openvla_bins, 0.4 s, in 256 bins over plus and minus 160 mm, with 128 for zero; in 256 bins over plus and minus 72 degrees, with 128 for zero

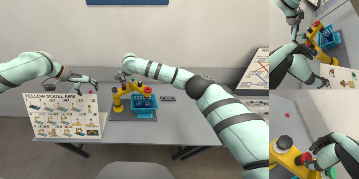R -76 -47 589, 0 72 70, -48 -61 63, 25, tips 13 20 104, 20 59 105, 6 57 105. L -235 9 458, 0 71 70, -83 38 -40, 64, tips 13 -1 104, 20 -78 106, 5 -78 106. Base. Head 2 40. Camera 632, 0 -72 -70

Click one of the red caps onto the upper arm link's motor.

128 128 128 128 128 128 41 128 131 128 128 124 128 128 123 128 128 128 128 128 128 128 204 128 128 128 128 128 128 128 128 128 128 128 128 128 128
